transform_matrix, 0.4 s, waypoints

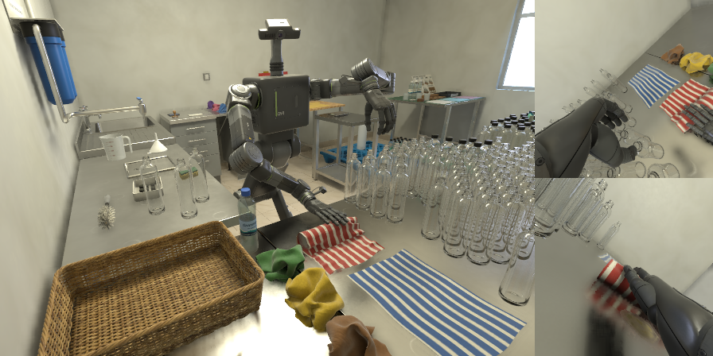R 477 -121 -9, 56 -10 -82, 82 -8 57, 30, tips 55 104 74, 27 144 96, 4 154 102, -17 145 98, -40 124 83. L 504 54 363, 0 0 -100, -97 22 0, 46, tips 15 -16 125, 21 -77 125, 4 -78 126, -13 -78 122, -28 -80 109. Base. Camera 1121 -834 604, -77 52 -38, 57 82 -4
right matrix: 0.127 0.819 0.560 0.477 0.991 -0.085 -0.101 -0.121 -0.035 0.568 -0.822 -0.009; gripper: 0.030; thumb: 0.055 0.104 0.074; index: 0.027 0.144 0.096; middle: 0.004 0.154 0.102; ring: -0.017 0.145 0.098; little: -0.040 0.124 0.083
left matrix: -0.224 -0.975 -0.001 0.504 -0.975 0.224 0.002 0.054 -0.001 0.001 -1.000 0.363; gripper: 0.046; thumb: 0.015 -0.016 0.125; index: 0.021 -0.077 0.125; middle: 0.004 -0.078 0.126; ring: -0.013 -0.078 0.122; little: -0.028 -0.080 0.109
base: 0.000 0.000 0.000

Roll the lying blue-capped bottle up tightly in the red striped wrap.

right matrix: 0.126 0.825 0.551 0.465 0.992 -0.089 -0.094 -0.121 -0.028 0.558 -0.829 -0.013; thumb: 0.055 0.103 0.075; index: 0.027 0.143 0.097; middle: 0.004 0.153 0.102; ring: -0.018 0.144 0.098; little: -0.039 0.118 0.090
left matrix: -0.224 -0.975 -0.001 0.504 -0.975 0.224 0.002 0.053 -0.002 0.001 -1.000 0.363; thumb: 0.015 -0.017 0.124; index: 0.021 -0.078 0.125; ring: -0.013 -0.080 0.122
